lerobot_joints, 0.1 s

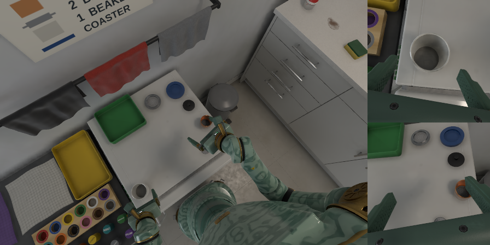R joints -1 -2 -17 129 142 99 154, 428 -132 1063, 69 11 -71, 16 -99 1, 110. L joints 32 55 -82 124 25 -77 102, 352 216 937, 57 -5 -82, -9 -100 0, 95. Torso joints 494. Base. Camera 302 46 1795, 25 -18 -95, -58 -82 0
{"right_j1.pos": -1.0, "right_j2.pos": -2.2, "right_j3.pos": -17.2, "right_j4.pos": 128.8, "right_j5.pos": 141.9, "right_j6.pos": 98.9, "right_j7.pos": 153.8, "right_grip.pos": 100, "left_j1.pos": 32.1, "left_j2.pos": 55.3, "left_j3.pos": -81.8, "left_j4.pos": 123.7, "left_j5.pos": 24.8, "left_j6.pos": -77.2, "left_j7.pos": 101.7, "left_grip.pos": 86, "t1.pos": 494.2, "forward.pos": 0.0, "left.pos": 0.0, "turn_left.pos": 0.0}

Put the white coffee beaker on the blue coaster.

{"right_j1.pos": -1.0, "right_j2.pos": -2.2, "right_j3.pos": -17.2, "right_j4.pos": 128.8, "right_j5.pos": 141.9, "right_j6.pos": 98.9, "right_j7.pos": 153.8, "right_grip.pos": 100, "left_j1.pos": 32.2, "left_j2.pos": 53.2, "left_j3.pos": -82.0, "left_j4.pos": 118.3, "left_j5.pos": 23.3, "left_j6.pos": -73.0, "left_j7.pos": 100.0, "left_grip.pos": 84, "t1.pos": 494.2, "forward.pos": 0.2, "left.pos": 0.0, "turn_left.pos": 0.0}
